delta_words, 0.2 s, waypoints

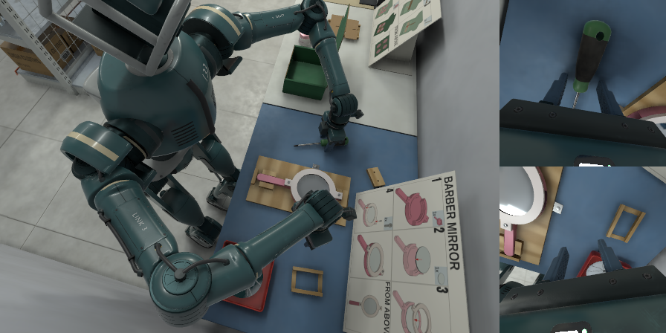R 150 722 165, -1 100 0, 37 0 -93, 52. L 288 837 526, -1 100 0, 12 0 -99, 52. Base. Camera 856, 1 89 45, 100 -1 0

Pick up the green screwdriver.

L down 1 tipaway 0
